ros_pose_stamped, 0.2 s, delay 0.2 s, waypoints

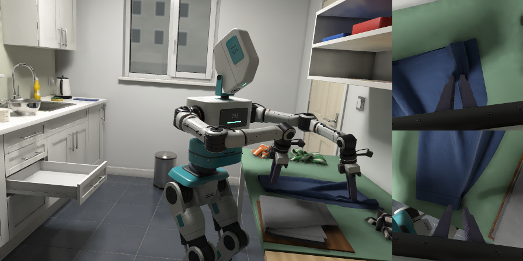R 398 13 878, -28 25 -93, 70 -61 -37, 26. L 655 265 825, 19 18 -97, 66 -75 0, 15. Base. Camera 1149 -1155 1353, -73 66 -20, 66 75 7
right_pose: {position: {x: 0.3978, y: 0.0133, z: 0.8776}, orientation: {x: -0.895, y: -0.405, z: 0.077, w: 0.172}}
right_gripper: {position: 0.0264}
left_pose: {position: {x: 0.6554, y: 0.2651, z: 0.8246}, orientation: {x: -0.927, y: -0.350, z: -0.122, w: 0.048}}
left_gripper: {position: 0.0147}
base: {forward: 0.0000, left: 0.0000, turn_left: 0.000}

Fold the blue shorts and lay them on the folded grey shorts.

right_pose: {position: {x: 0.3979, y: 0.0144, z: 0.8781}, orientation: {x: -0.895, y: -0.405, z: 0.076, w: 0.170}}
left_pose: {position: {x: 0.6551, y: 0.2655, z: 0.8236}, orientation: {x: -0.928, y: -0.350, z: -0.121, w: 0.047}}
left_gripper: {position: 0.0064}
